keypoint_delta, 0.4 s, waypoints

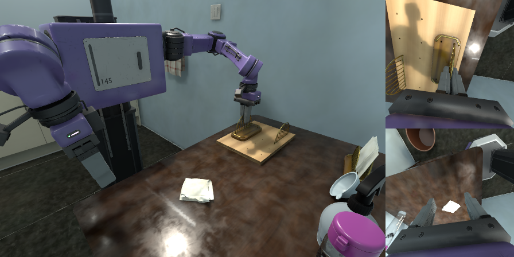R -186 240 309, 20 97 15, -60 0 80, 69. L 217 341 761, 1 100 0, -68 1 73, 7. Base. Camera 419, -1 45 89, 100 1 0

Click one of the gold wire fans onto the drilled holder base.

R502500499499500501498500501 L500483500489500513513499487 B500500500
